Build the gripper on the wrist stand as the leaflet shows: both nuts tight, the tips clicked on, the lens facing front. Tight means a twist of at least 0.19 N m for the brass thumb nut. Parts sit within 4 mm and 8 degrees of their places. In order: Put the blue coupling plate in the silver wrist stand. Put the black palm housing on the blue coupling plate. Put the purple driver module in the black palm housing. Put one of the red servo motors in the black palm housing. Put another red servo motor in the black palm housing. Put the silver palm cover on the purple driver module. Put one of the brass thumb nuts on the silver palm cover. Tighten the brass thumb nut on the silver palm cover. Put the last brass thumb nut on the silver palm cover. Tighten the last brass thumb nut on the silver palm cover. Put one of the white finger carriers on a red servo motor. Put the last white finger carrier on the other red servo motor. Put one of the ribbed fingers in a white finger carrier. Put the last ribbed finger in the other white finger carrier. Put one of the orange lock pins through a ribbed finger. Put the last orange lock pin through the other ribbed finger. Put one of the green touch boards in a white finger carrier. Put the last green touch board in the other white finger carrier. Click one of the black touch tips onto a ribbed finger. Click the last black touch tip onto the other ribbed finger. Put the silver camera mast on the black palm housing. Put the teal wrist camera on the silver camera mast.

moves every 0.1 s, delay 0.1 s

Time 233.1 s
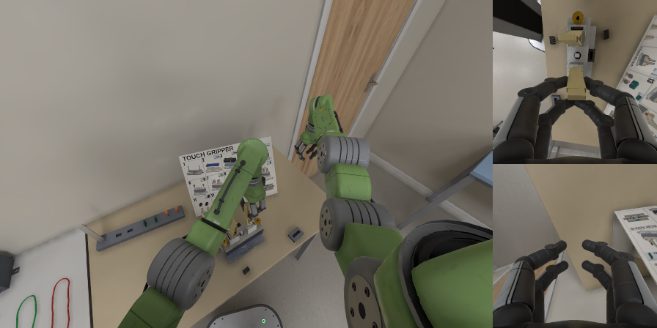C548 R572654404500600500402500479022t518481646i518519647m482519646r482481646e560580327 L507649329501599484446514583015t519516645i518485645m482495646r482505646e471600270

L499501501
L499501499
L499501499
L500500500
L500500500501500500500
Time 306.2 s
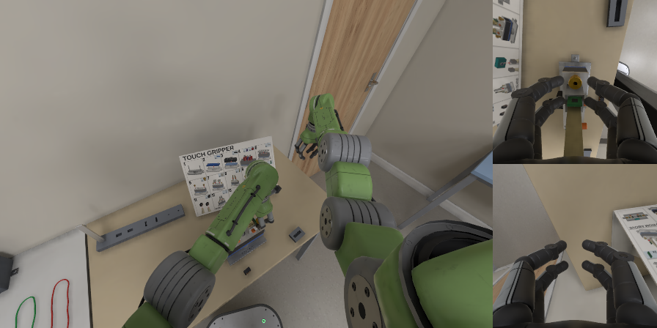C548 R572653404500600500402500479022t518481646i518519647m482519646r482481646e560578328 L513664329501600500555499416035t518526647i518475647m482476647r482524646e472601263

hold
Lt500499500
Li500501500
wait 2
L500490497
L504482494t500497500i500503500m500502500r500498500
L515483485t500497499i500505498m500506498r500496499
L525489474t500491497i500514495m500515495r500486496
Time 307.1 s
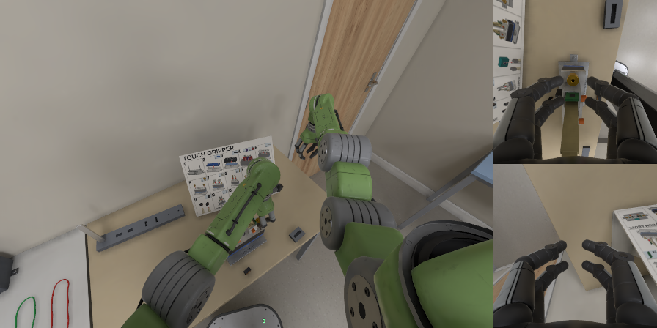C548 R572653404500600500402500479022t518481646i518519647m482519646r482481646e560578327 L515659328501600500555500416031t518524646i518476647m482476647r482524646e472599263

L519500463498501503500t500499500i500501500m500502500r500499500
L508510456496502506500t500497499i500504499m500517496r500496499
L491516458496503508500t500503501i500494502m500496501r500505502
L478521463495502509500t500502501
L472527468493500509500i500496502
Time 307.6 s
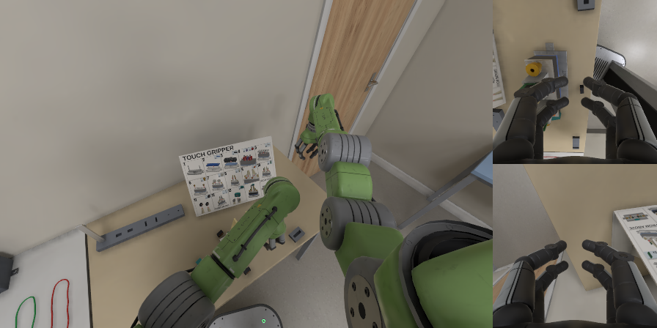C548 R572653404500600500402500479022t518481646i518519647m482519646r482481646e559578328 L518663309491600496552501414023t518520645i518481645m482482645r482519646e472601254

L471530471493497509500t500501501m500498501
L472532474493495509500
L474533477494495509500
L479529481495495507500
L484523485496496505500
